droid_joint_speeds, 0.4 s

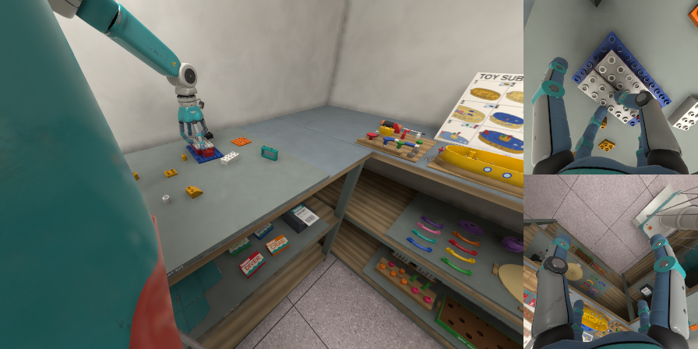R joints 77 75 -55 98 -81 103 132, 456 -360 351, 0 0 -100, 1 100 0, 126, tips 0 -73 123, 72 0 123, 0 72 123, -72 0 123. L joints 41 90 -83 65 -64 53 -28, 320 710 61, 0 1 -100, 100 -7 -1, 18, tips 0 15 123, 76 0 121, 0 -16 123, -81 0 120. Torso joints 516. Base. Head 52 34. Camera 131 69 328, 51 65 -57, 78 -62 0

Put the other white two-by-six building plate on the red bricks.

[0.00, 0.00, 0.00, 0.00, 0.00, 0.00, 0.00, 0.00, 0.000, 0.000, 0.000, 0.000, 0.000, 0.000, 0.000, 0.000, 0.000, 0.000, 0.000, 0.000, -0.01, -0.03, 0.00, -0.04, 0.01, 0.01, -0.03, 0.97, 0.000, 0.000, 0.000, 0.000, 0.000, 0.000, 0.000, 0.000, 0.000, 0.000, 0.000, 0.000, 0.000, 0.000, 0.000, 0.000, 0.00, 0.00]
